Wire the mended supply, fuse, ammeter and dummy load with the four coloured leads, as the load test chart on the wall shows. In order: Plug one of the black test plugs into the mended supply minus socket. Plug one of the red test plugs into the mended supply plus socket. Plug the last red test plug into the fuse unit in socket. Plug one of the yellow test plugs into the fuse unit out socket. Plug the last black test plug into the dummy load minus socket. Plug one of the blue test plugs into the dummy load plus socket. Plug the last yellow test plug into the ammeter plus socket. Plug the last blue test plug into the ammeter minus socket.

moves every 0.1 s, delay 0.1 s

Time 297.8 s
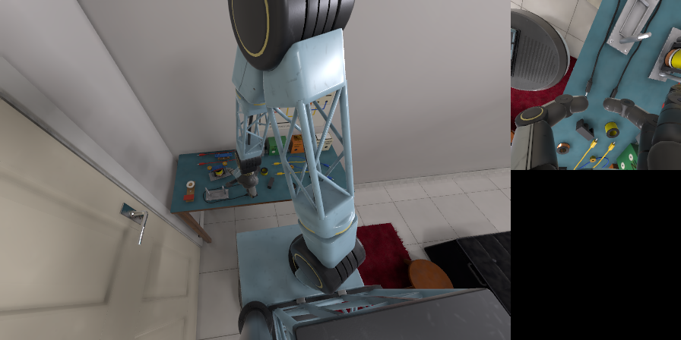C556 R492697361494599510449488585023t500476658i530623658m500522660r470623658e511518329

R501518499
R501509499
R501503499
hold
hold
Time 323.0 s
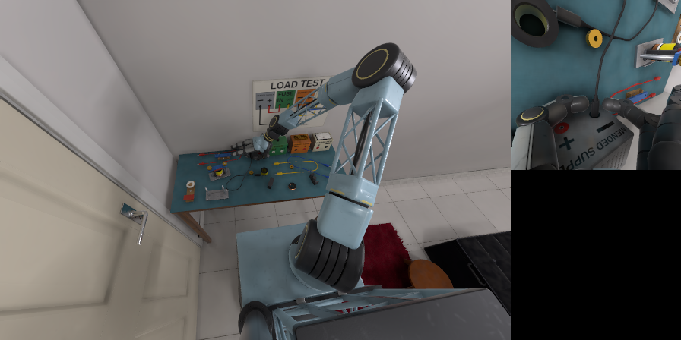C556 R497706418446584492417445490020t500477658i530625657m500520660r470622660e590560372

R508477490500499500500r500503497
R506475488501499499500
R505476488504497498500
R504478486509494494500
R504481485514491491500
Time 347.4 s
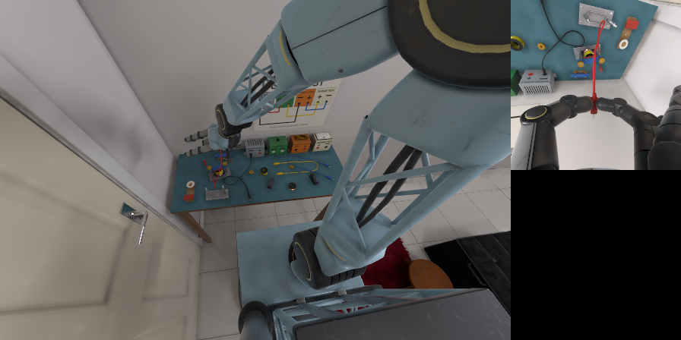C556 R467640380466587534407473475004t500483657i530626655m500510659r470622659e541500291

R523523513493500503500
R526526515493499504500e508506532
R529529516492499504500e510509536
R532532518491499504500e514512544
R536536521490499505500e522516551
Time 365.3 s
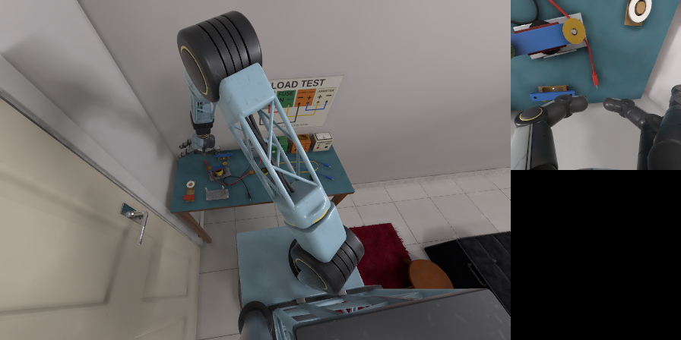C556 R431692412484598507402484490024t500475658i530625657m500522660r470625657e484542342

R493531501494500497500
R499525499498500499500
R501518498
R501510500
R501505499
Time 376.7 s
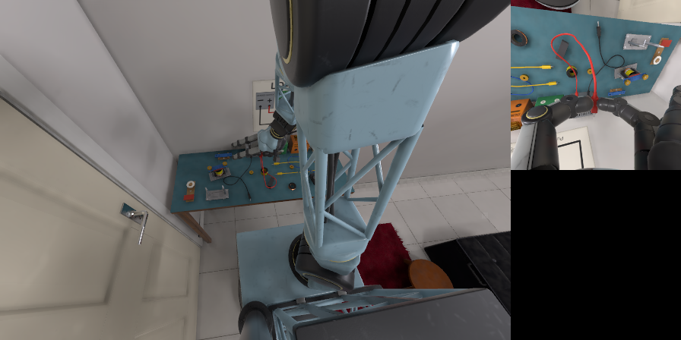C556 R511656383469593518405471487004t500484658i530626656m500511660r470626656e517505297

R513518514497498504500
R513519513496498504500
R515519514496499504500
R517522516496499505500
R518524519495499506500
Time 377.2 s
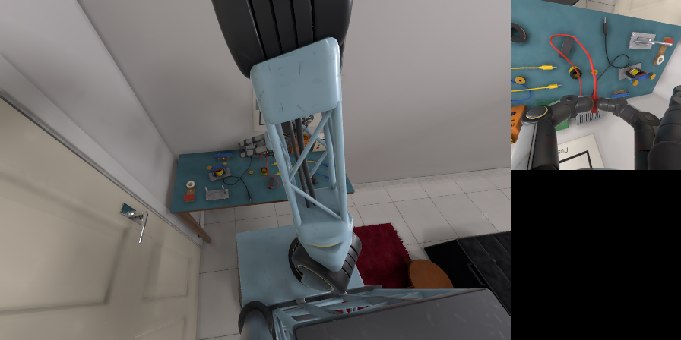C556 R517665390462592510408463487004t500484658i530626656m500511660r470626656e508514318

R519526520495498506500e491530554
R521528522494498506500e495534557
R523531524494498507500e502538559
R524534526494498507500e510541560
R524536526494498507500e514543558
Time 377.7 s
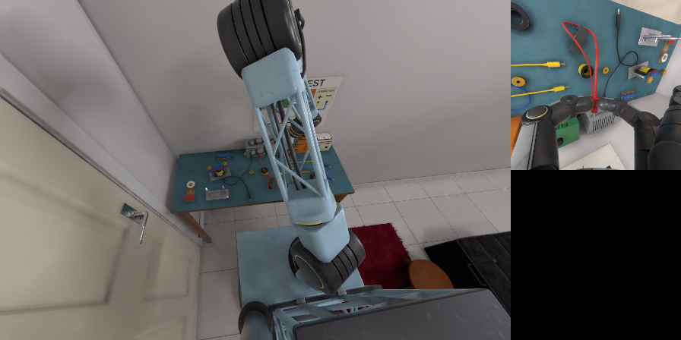C556 R527679401452588499413452488004t500484658i530626656m500511660r470626656e507533348

R520535524495498506500e515541551
R515532520496499505500e512535539
R509528515498499503500e508528527
R504526511e505523520
R502527510500500501500e503520516
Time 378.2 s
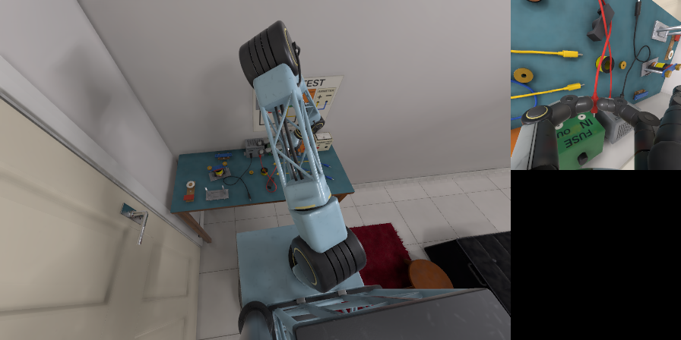C556 R533695411446584491417445489004t500484658i530626656m500511660r470626656e512551368

R501527509e502519514
R500525508e500517512
R500520507e499513508
R500514505
hold
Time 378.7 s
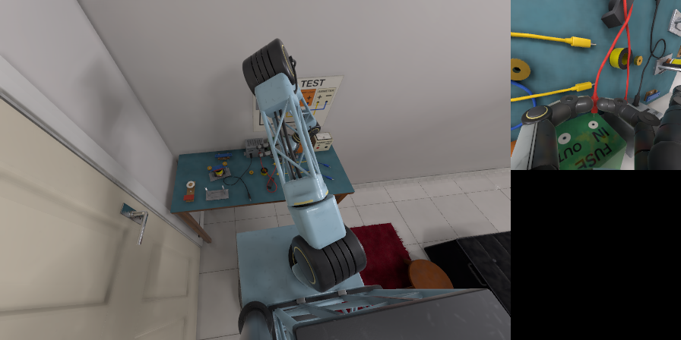C556 R533706415446583491417445489004t500484658i530626656m500511660r470626656e513560374

hold
R501500499
R501501499
hold
hold
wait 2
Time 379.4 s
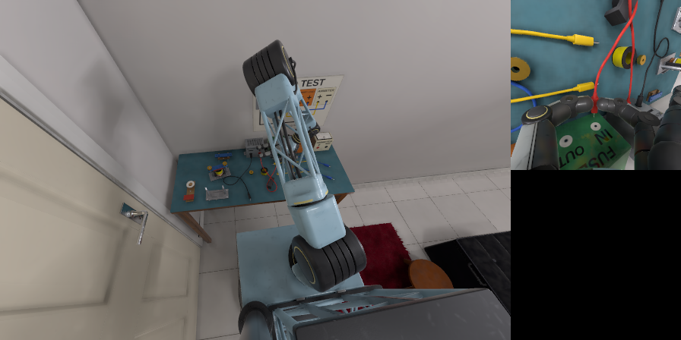C556 R533706415446584492417445489004t500484658i530626656m500511660r470626656e513560375

hold
R501500500
R500499502
R500498504
R500497504500500499500
R500498504
R500498504
R500499504
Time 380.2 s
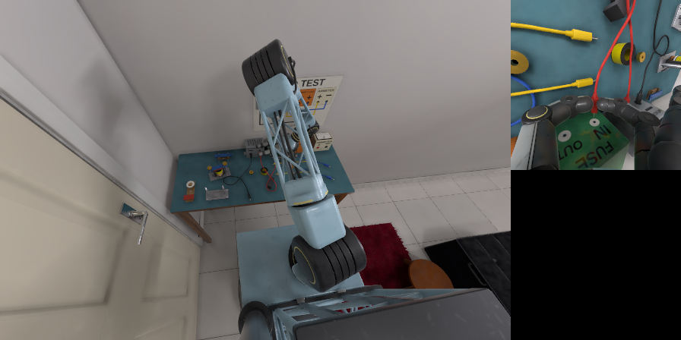C556 R532705417447584492417446489004t500484658i530626656m500511660r470626656e512560374

R501500504
R500500503
R501501503
R501500503
R501501502
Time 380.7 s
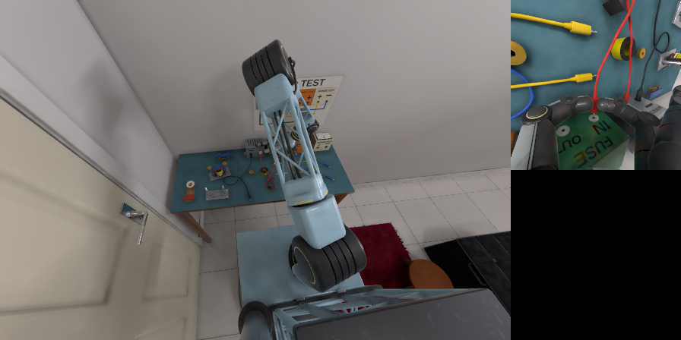C556 R532705419447584491417446489004t500484658i530626656m500511660r470626656e512560374

R500501503
R500501503
R500501504
R500501504
R500501504
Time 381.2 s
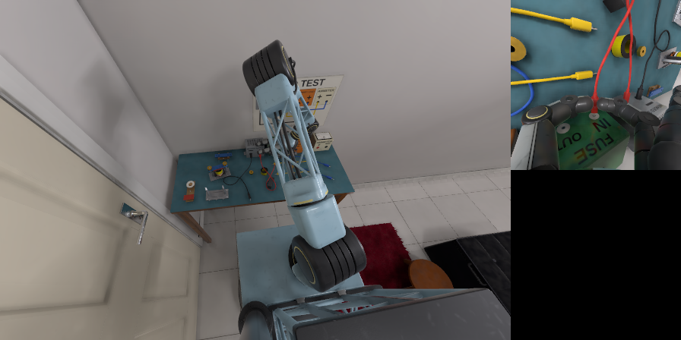C556 R532704421446584492417446490004t500484658i530626656m500511660r470626656e512561375

R500501503
R500501503
R500501504
R501501500
R501501499
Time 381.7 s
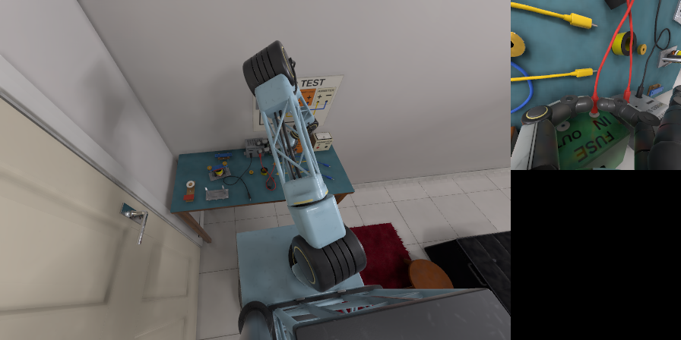C556 R532704422447584491417446489004t500484658i530626656m500511660r470626656e513561375

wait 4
R500501500
R500501501
hold
hold
Rt500508496m500487493
R500501500t500499500m500499500
Rm500501500
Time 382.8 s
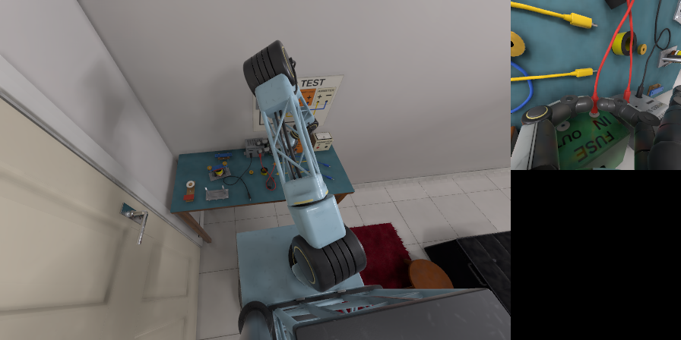C556 R532704421447584492417446489004t500484658i530626656m500511660r470626656e513561375

R500502499t500499500
R500505496t500499500m500501500
R499508493t500498500m500501500
R499507493t500496500m500503500
hold
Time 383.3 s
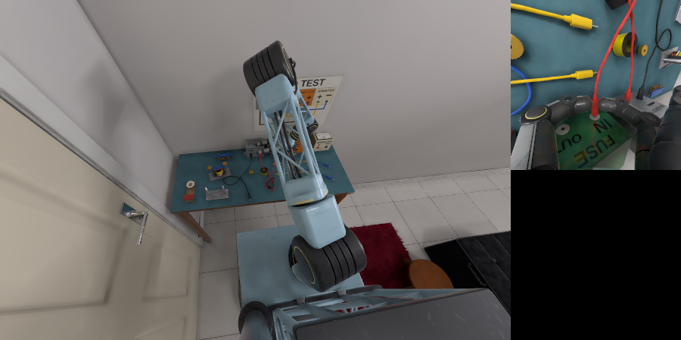C556 R531706420447584492417446489010t500481658i530626656m500514660r470626656e513561375

hold
Rt500501500
hold
Rt500505500i500499501m500497500r500499501
Rt500505500m500495500
Rt500505500
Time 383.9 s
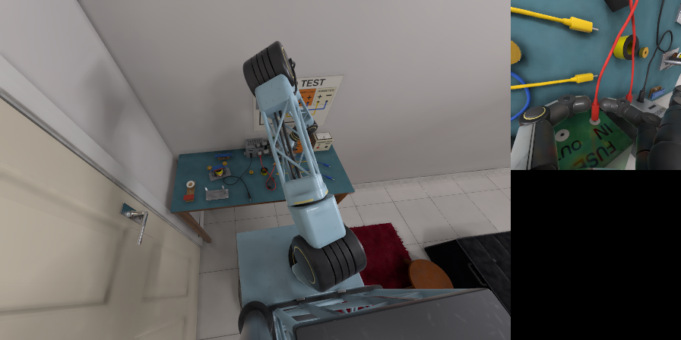C556 R531707419447584492417446489010t500482658i530626656m500515660r470626656e513561375

Rt500502499i500499501m500496498r500499501
Rt500507495i500496504m500487491r500496504
Rt500512492i500492507m500478485r500492507
Rt500514491i500492507m500477484r500491508
Rt500514492i500492506m500477485r500491507
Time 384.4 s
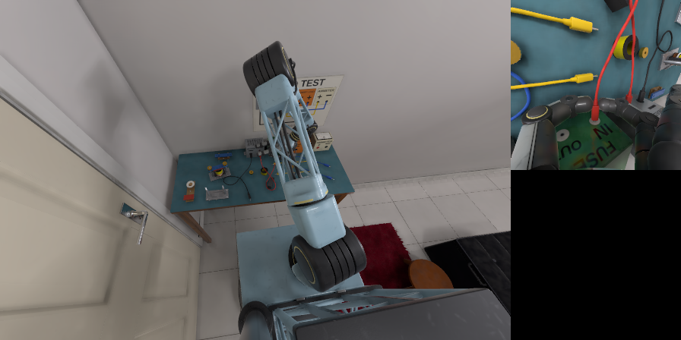C556 R531707419446584492417446489005t500484657i530620661m500513659r470624658e513561375

Ri500491506m500477486r500490508
Ri500492506r500488509
Ri500492505r500488510
Ri500492505
Ri500496502
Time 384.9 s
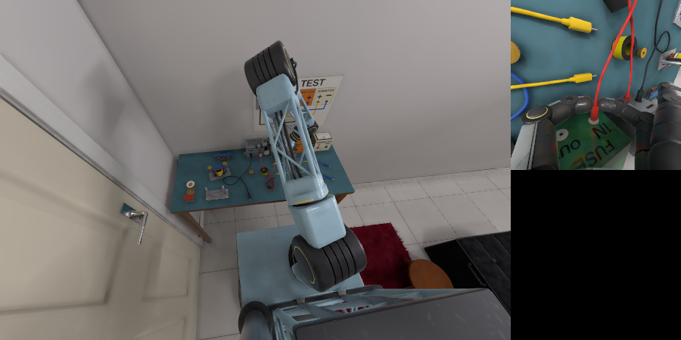C556 R531706419445583492418444488005t500484657i530607671m500512659r470619662e514561375

Ri500509493r500506495
Ri500514490r500508493
Ri500514490
Ri500512491
Ri500509492r500500499
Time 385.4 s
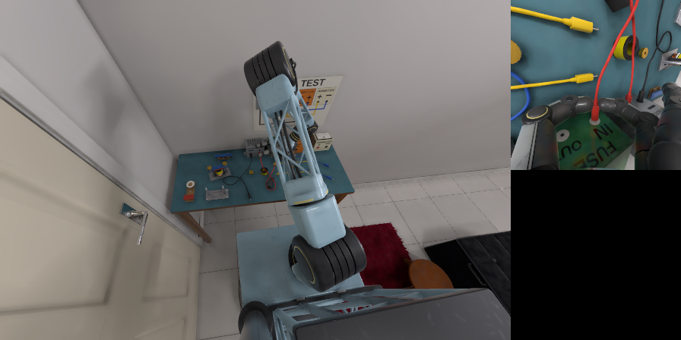C556 R531707419446584492417445489005t500484657i530619662m500513659r470626656e513561375

Rr500499500
Ri500503497
Rr500501499
hold
hold
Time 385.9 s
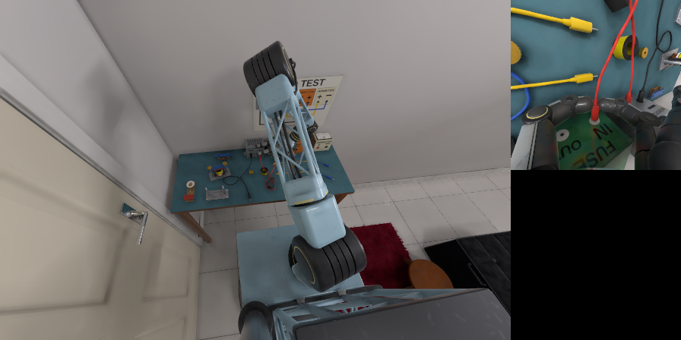C556 R531707419446584492417446489005t500484657i530626655m500513659r470623658e513561375

R501501501
R501501502
R501500503
R500500504
R500500505
R500500506
R500500506
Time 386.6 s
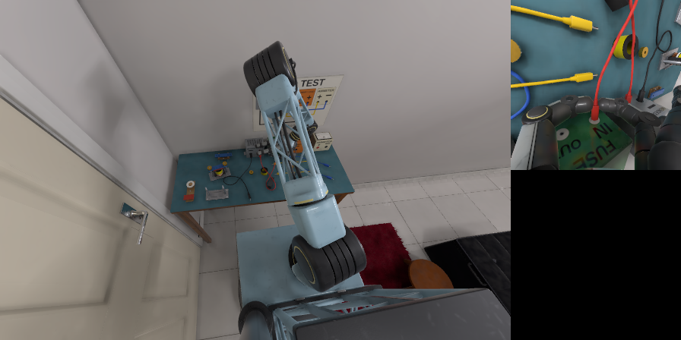C556 R531706420446584492417445489005t500484657i530626655m500513659r470623658e513561375

R500500507
R500500507
R500500508
R500500506
R500500507
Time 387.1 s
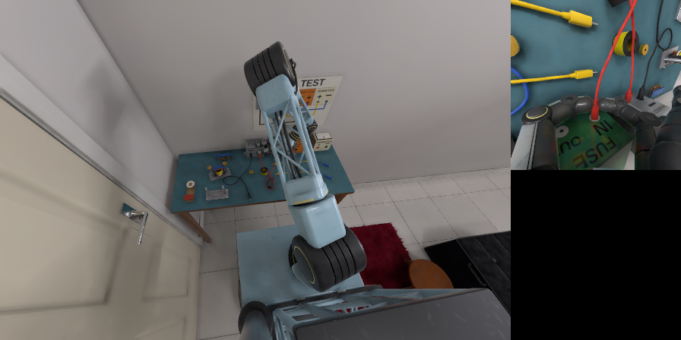C556 R531706421446584492417445489005t500484657i530626655m500513659r470624658e513562376

R500500505
R500500504
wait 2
Rt500507496m500488493r500501499
Rt500501500m500499500r500501500
Rt500499500m500500501
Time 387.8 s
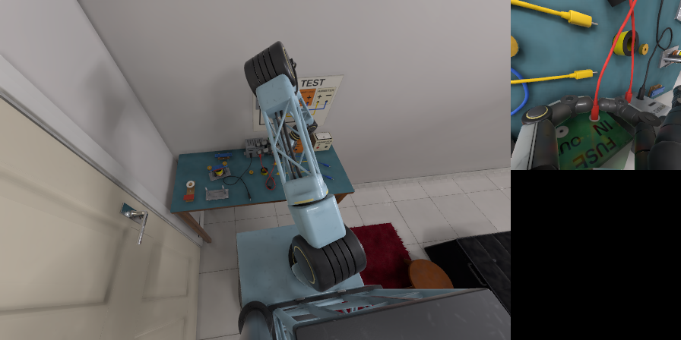C556 R531706421446584492417445490006t500484657i530626655m500513659r470624658e513561376

Rm500500499r500499500
Rt500499499m500500499r500503497
Rm500500499r500505495
Rt500496499m500505499r500500501
Rt500493501i500499501m500508500
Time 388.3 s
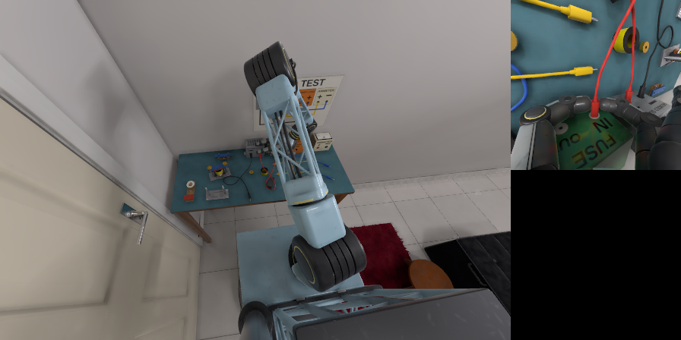C556 R531706422446584492417446490010t500481657i530626655m500515660r470627654e513562375

Rt500493500
R501501499t500497501i500499501m500503501r500499501
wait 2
Rt500501500
hold
R503497498
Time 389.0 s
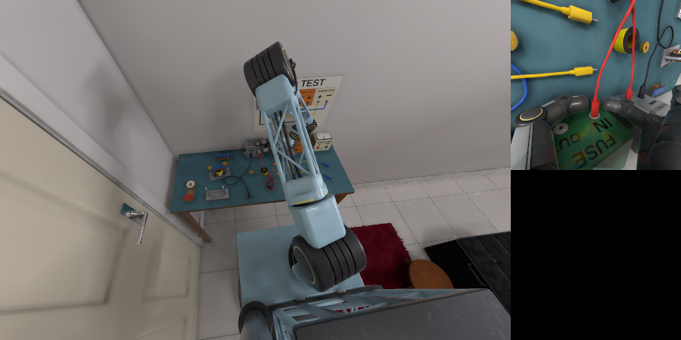C556 R531706422447584492416446489022t500476658i530625656m500522660r470625657e513562375

R507492496e500492495
R509484493e501487492
R508479491e501481488
R507475490501499500500e500476484
R506475488502498498500e497474481
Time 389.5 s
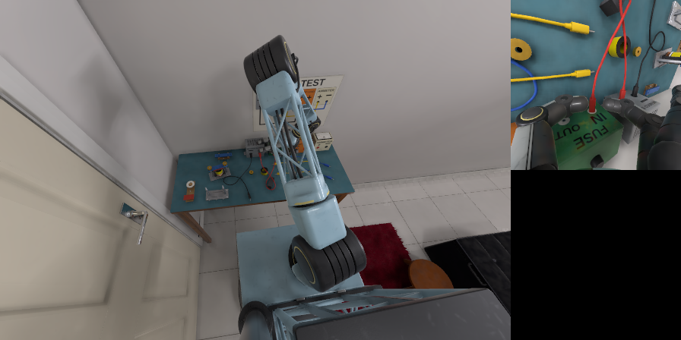C556 R534698419447584492417446489022t500476658i530625656m500522660r470625657e513555371

R504475487505496495500e491470474
R503478485510492491500e484464465
R502484486513490489500e482467464
R501491489511491490500e486474470
R501497493508493492500e496478477
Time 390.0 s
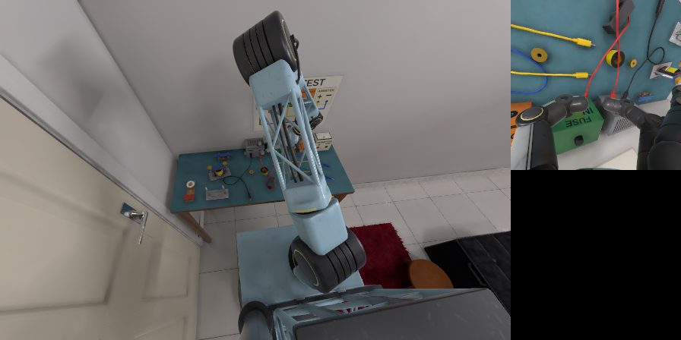C556 R535689413459591501413461471022t500476658i530625656m500522660r470625657e508541358

R502500494507494493500e517473480
R502498494508494493500e540463478
R502497494508494493500e552461476
R501496495508494493500e552466476
R500497494508494493500e548472478
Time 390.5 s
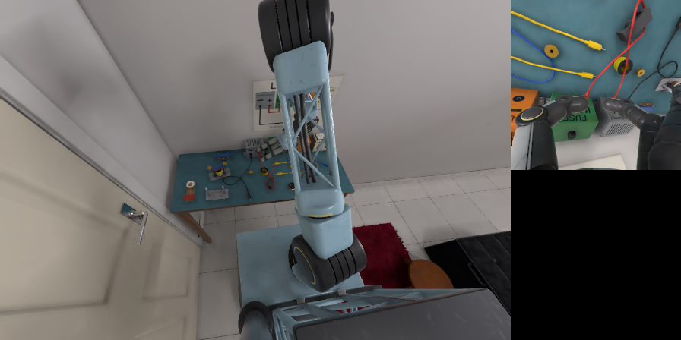C556 R536688411470595509413476458022t500476658i530625656m500521660r470625657e526527349

R500497494508494492500e544477479
R502497494508494492500e540481481
R502498494508494493500e535485483
R501498494509493493500e531488484
R501499492510492492500e530490485
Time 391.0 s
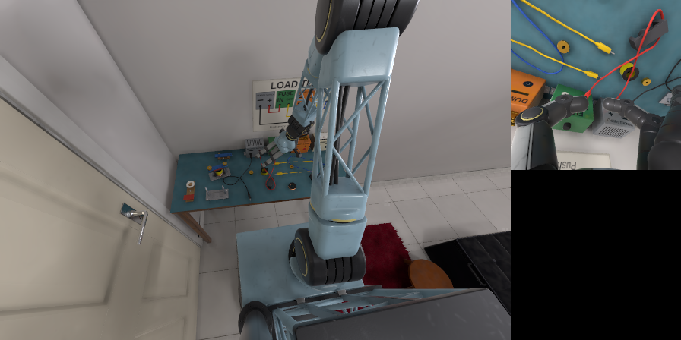C556 R536687408481596520416495446022t500476658i530625656m500521660r470625657e546519341

R502498492510492491500e528491485
R502498491511491491500
R502498492511490491500
R503499488507484490500
R503502485501477489500
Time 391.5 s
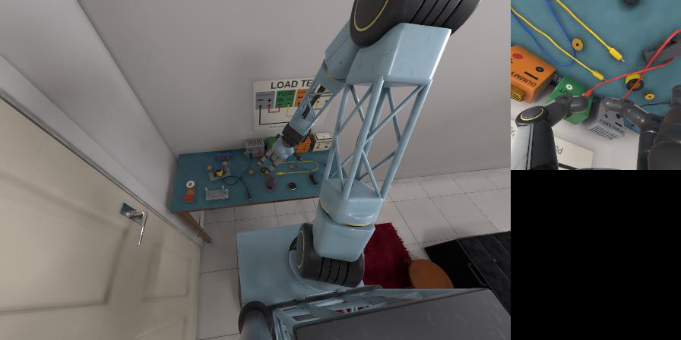C556 R537685405492594534429518432022t500476658i530625656m500521660r470625657e556516336

R502505485494474491500
R503507487488476493500
R505508488483478495500e478503506
R505509488480476494500e491508513
R506512487479476494500e503513520
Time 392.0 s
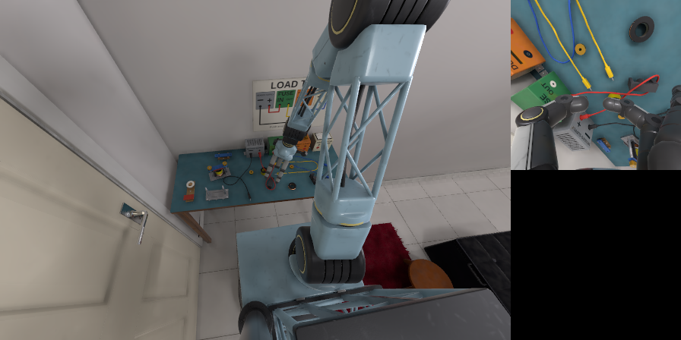C556 R538688397493599511467508406022t500476658i530625656m500521660r470625657e548517339

R505518489481479494500e508518527
R504525491485484496500e511522531
R502530495490490497500e514523531
R502531497495495499500e515522526
R501525498e514516518
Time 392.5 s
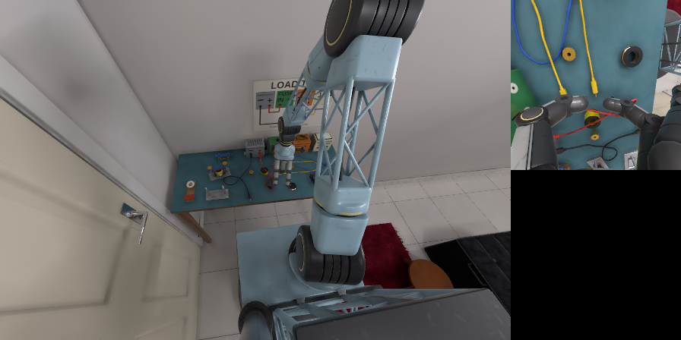C556 R539700393500599487491487401022t500476658i530625656m500521660r470625657e553528354

R501518498e512510511
Re507503504
R501503499
hold
hold
R501501500
